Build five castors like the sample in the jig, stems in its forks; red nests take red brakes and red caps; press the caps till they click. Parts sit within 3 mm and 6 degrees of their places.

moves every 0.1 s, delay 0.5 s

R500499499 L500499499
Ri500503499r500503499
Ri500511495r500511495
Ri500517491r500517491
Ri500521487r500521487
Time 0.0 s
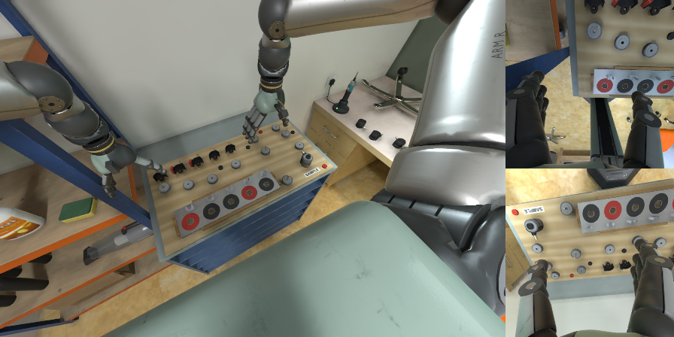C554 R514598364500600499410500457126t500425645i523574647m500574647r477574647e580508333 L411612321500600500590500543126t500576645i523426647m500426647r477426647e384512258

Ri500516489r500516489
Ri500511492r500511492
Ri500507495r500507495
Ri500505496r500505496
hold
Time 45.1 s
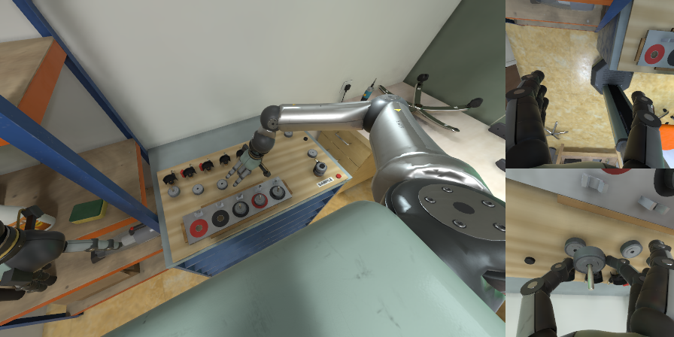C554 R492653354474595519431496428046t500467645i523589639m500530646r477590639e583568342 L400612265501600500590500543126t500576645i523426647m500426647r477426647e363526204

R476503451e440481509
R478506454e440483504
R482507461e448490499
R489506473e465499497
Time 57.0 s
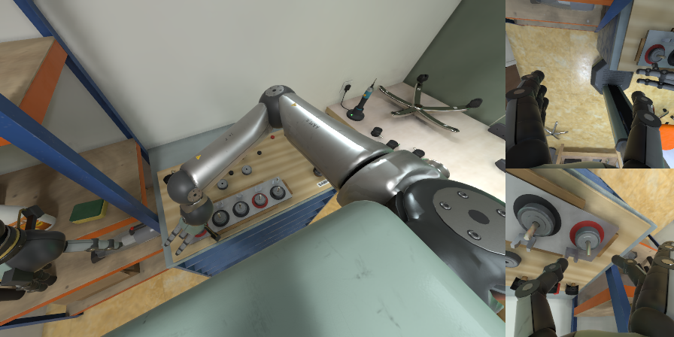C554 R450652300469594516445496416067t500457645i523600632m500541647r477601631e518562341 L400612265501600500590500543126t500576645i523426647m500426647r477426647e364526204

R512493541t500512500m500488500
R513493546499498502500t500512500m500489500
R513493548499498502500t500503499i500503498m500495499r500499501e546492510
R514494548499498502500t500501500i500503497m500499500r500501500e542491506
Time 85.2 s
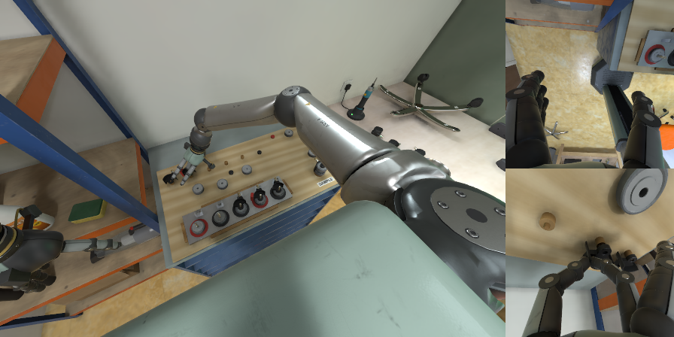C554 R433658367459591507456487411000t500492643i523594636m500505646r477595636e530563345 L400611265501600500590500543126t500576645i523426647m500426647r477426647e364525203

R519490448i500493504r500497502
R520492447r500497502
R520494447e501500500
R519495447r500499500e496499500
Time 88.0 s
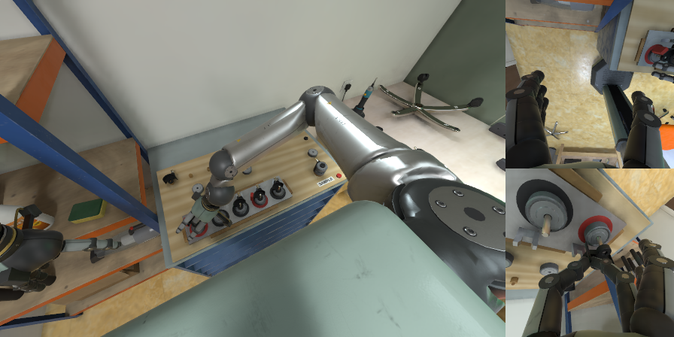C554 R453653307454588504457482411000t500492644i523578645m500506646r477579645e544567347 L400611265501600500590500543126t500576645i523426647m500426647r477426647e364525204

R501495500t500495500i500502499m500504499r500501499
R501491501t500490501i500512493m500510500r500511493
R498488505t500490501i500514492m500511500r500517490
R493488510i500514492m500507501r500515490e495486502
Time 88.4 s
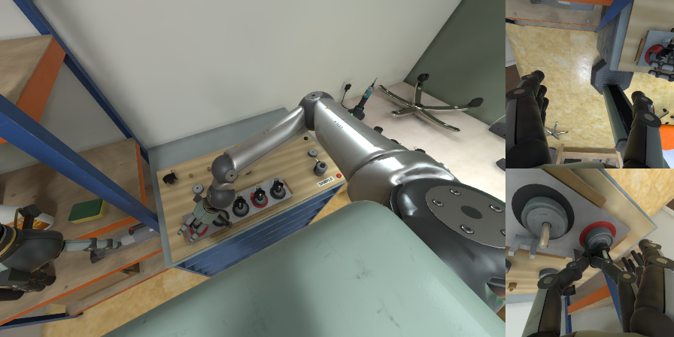C554 R453656307454589504457482411000t500490644i523578645m500508647r477580644e545569347 L400611265501600500590500543126t500576645i523426647m500426647r477426647e364525204

R485490518i500511493r500512491e491488500
R478492526501500499500i500510493r500507494
R474495533501500498500i500508494r500505496
R471497537
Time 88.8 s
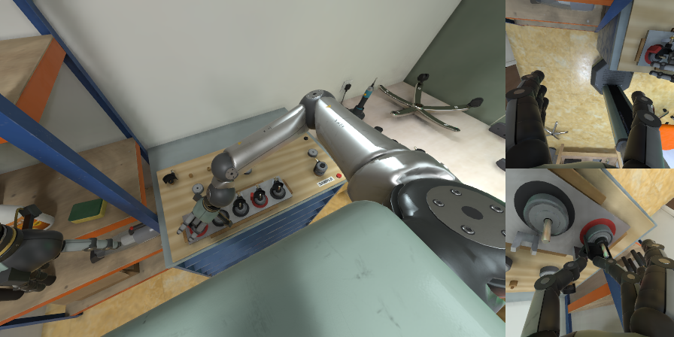C554 R452653308454588504457482411018t500482645i523589639m500518646r477592637e545567347 L400611265501600500590500543126t500576645i523426647m500426647r477426647e364525204

R470498538501500499500r500502499
R471499538501500499500e478495496
R470500539501500499500i500502498e473495494
R470501538501500499500e473496493
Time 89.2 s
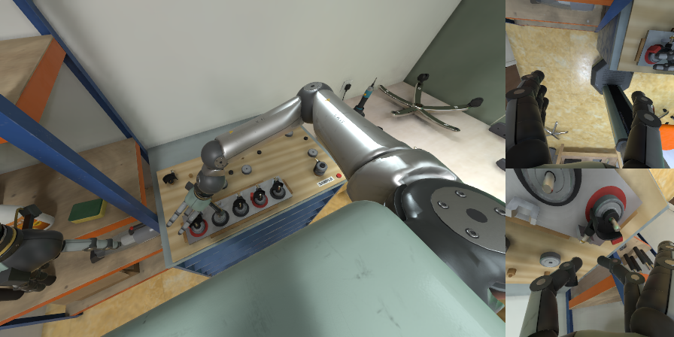C554 R442650321455589505457484411022t500479645i523601630m500519647r477601630e540563347 L400611265501600500590500543126t500576645i523426647m500426647r477426647e364525204

R470501538
R470501537501501499500r500502498
R473502533
R478502528
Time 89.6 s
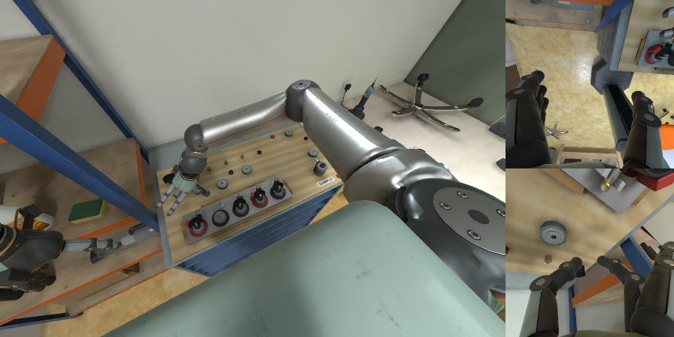C554 R430650336457590506457485411022t500479645i523601631m500519647r477602630e530561345 L400611265501600500590500543126t500576645i523426647m500426647r477426647e364525204

R486502520
R492500512
R498499505
hold
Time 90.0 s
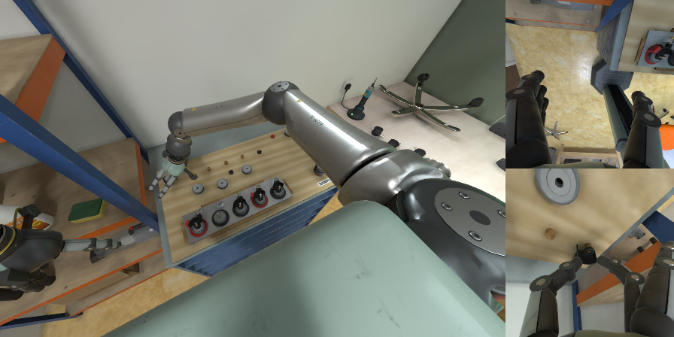C554 R416651352458591507456486411022t500479645i523601631m500519647r477601631e517561341 L400611265501600500590500543126t500576645i523426647m500426647r477426647e364525204

hold
R502508499501500500500t500503500i500502498m500496500r500502498
R502517499t500505500m500494500
R501519499501500500500
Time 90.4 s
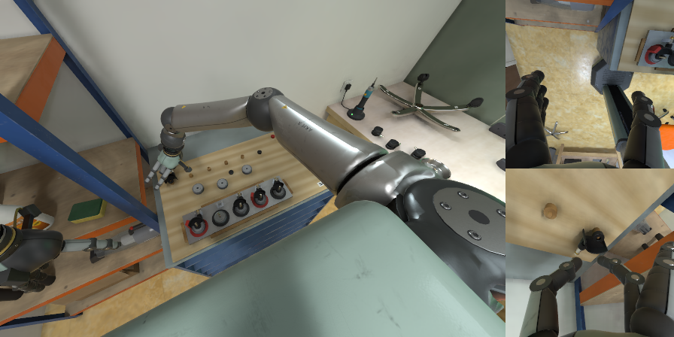C554 R412652359458591507456486411022t500479645i523601631m500519647r477601631e511561337 L400611265501600500590500543126t500576645i523426647m500426647r477426647e364525204

R502516500t500505500m500494500
R502511499t500505500m500494500
R502507499t500505500m500494500
Rt500505500m500494500
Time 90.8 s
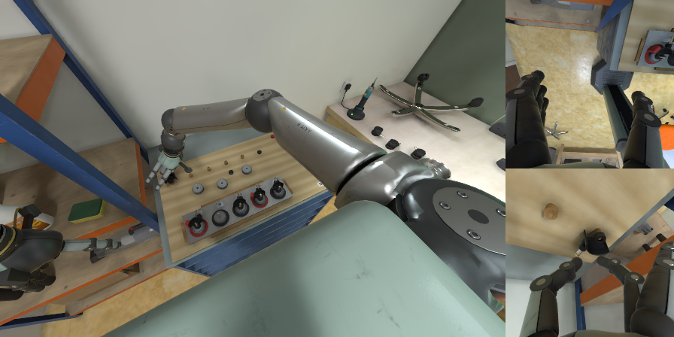C554 R412656359458591508456487411018t500481645i523600631m500516647r477601631e510564337 L400611265501600500590500543126t500576645i523426647m500426647r477426647e364525204

R501500499t500505500m500494499
Rt500505500
Rt500504498i500502498m500492496r500502498
Rt500513493i500499500m500478488r500499500
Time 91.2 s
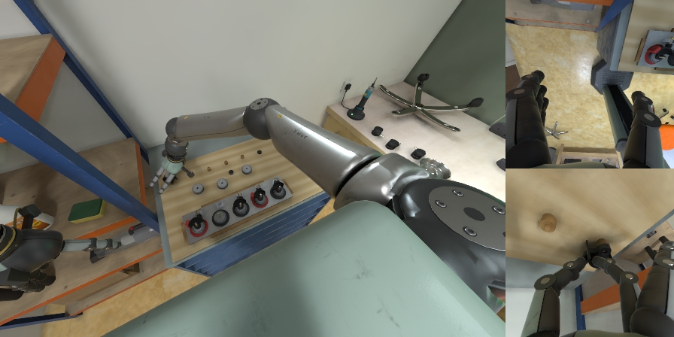C554 R412662359458591508456488411005t500487645i523600631m500510647r477600631e510567335 L400611265501600500590500543126t500576645i523426647m500426647r477426647e364525204

R502498500t500522487i500497503m500466477r500496503
R502494500t500524485i500494504m500463473r500494504
R503488499i500495504r500495504
R508481495t500523486i500494504r500497502
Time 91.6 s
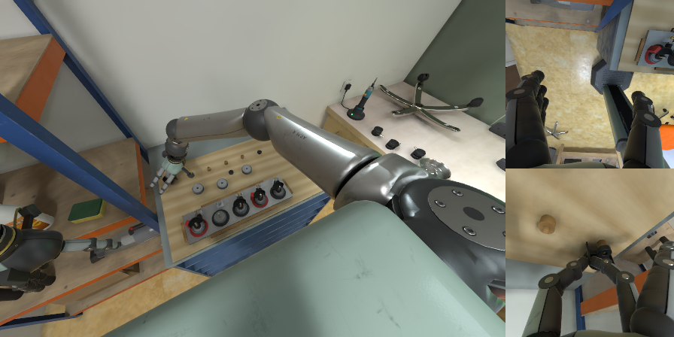C554 R412662359458591508456488411000t500490645i523600631m500506647r477600631e509567335 L400611265501600500590500543126t500576645i523426647m500426647r477426647e364525204

R516476489i500493504e517484513
R528477482r500499500
R538479475i500494504r500497502
R542483472i500493504r500495503
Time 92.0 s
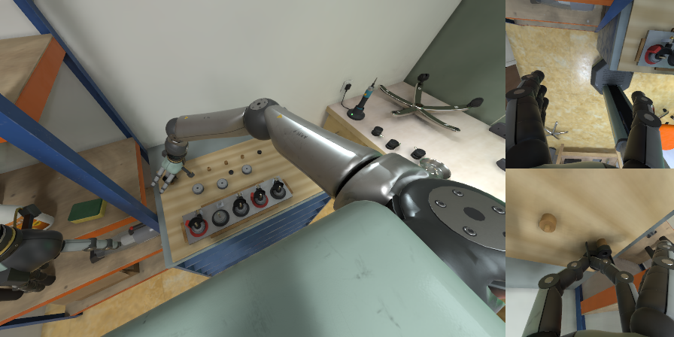C554 R412660359459591508456488411000t500492644i523594636m500505646r477591639e510566336 L400611265501600500590500543126t500576645i523426647m500426647r477426647e364525204

R545487470
R545490469i500497501e539493510
R546491469i500498501r500498501e536493507
R545493469500500500500i500498501r500498501e535497505
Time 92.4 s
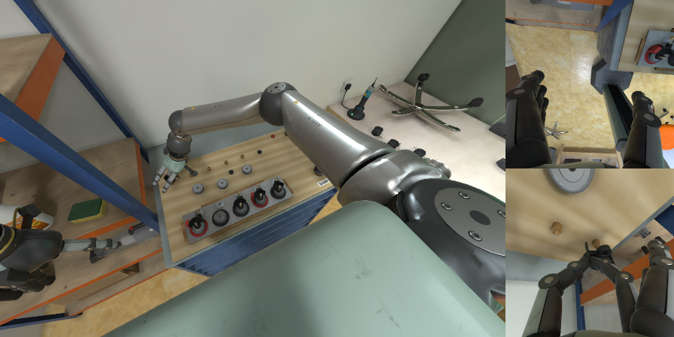C554 R423650352458590509456488411000t500492644i523587641m500505646r477589640e524559343 L400611265501600500590499543126t500576645i523426647m500426647r477426647e364525203

R546495468e535498504
R547496469e534499502
R545497470i500498500r500498501e532500501
R542499472e528501499
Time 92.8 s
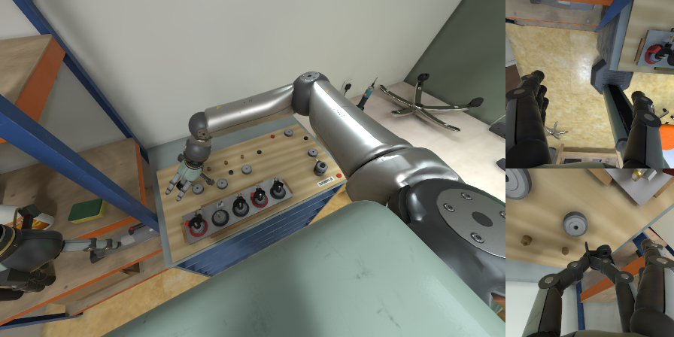C554 R442646338458590509456488411000t500492644i523581644m500505646r477585642e541557348 L400611265501600500590500543126t500576645i523426647m500426647r477426647e364525203

R536500476e524501499
R526501482e517502499
R515501489e510502500
R508501495e504501499
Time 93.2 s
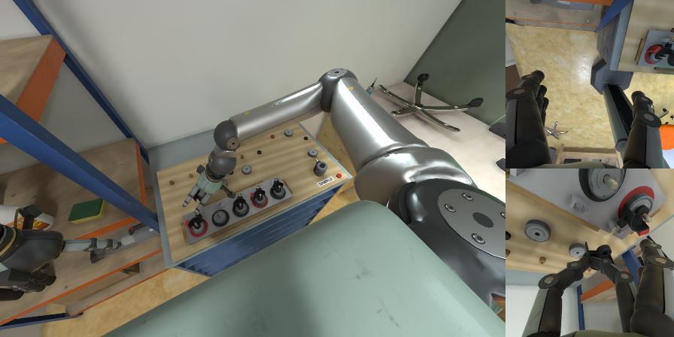C554 R462644325458590509456488411000t500492644i523579645m500505646r477583643e556556349 L400611265501600500590499543126t500576645i523426647m500426647r477426647e364525204

R503500498
hold
hold
R500504498499500503500
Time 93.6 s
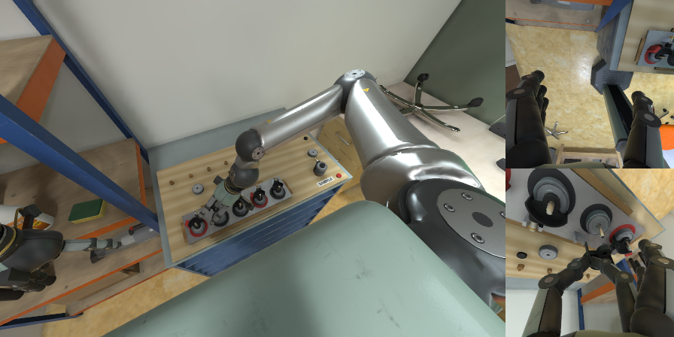C554 R473644317458590509456488411000t500492644i523578645m500505646r477582644e564557348 L400611265501600500590500543126t500576645i523426647m500426647r477426647e363525204

R500509498498500505500
R502510499498501505500
R502509499499501504500
R501508499
R500506499
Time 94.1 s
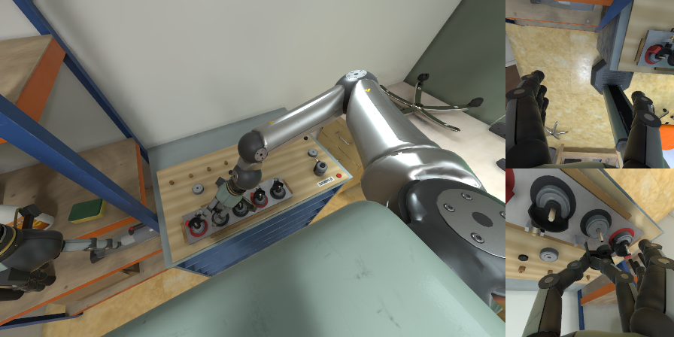C554 R473644316458590508456488411000t500492644i523578645m500505646r477582644e566558348 L400611265501600500590500543126t500576645i523426647m500426647r477426647e364525204

R500505499
R501505499
hold
hold
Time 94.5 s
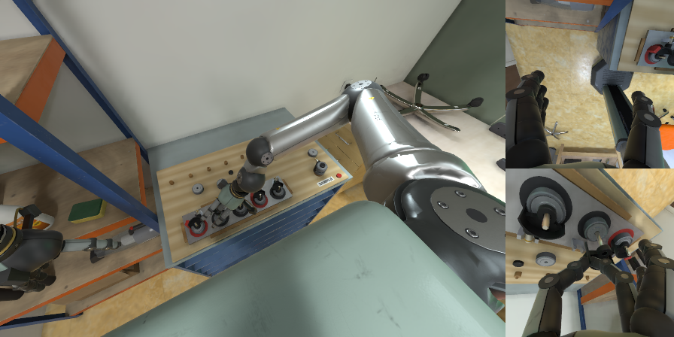C554 R473649316453588507456483412000t500492644i523578645m500505646r477582644e571564346 L400611265501600500590500543126t500576645i523426647m500426647r477426647e363525204

hold
hold
R501505500t500512494m500480489
R501510500t500501500m500499500
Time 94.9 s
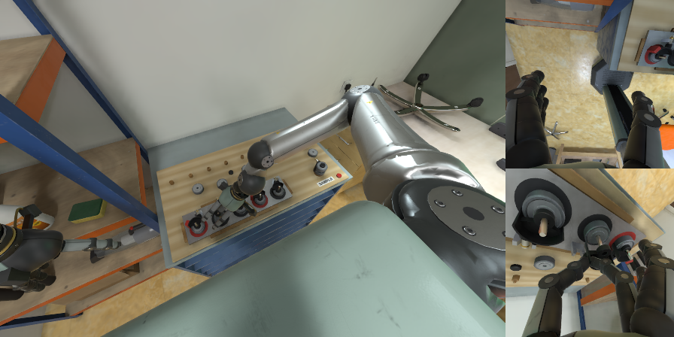C554 R473652316452588507456483412000t500492644i523578645m500505646r477582644e571565346 L400611265501600500590500543126t500576645i523426647m500426647r477426647e364525204

R501510499t500499500m500501500
R501507499
Rt500499499
R501500501i500502499m500500499r500501499
